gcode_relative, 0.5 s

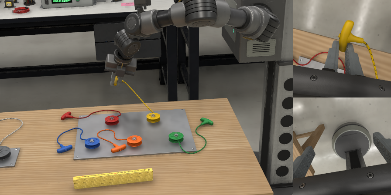R 517 15 240, 0 0 -100, 0 -100 0, 110. L 636 288 94, 26 -36 -89, -96 -3 -27, 13. Camera 595 2001 853, -4 -90 -44, -100 6 -4

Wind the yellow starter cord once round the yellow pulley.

T2 G91 G1 X58.7 Y116.2 Z0.7 A0.7 B-2.9 C25.3 S0.0
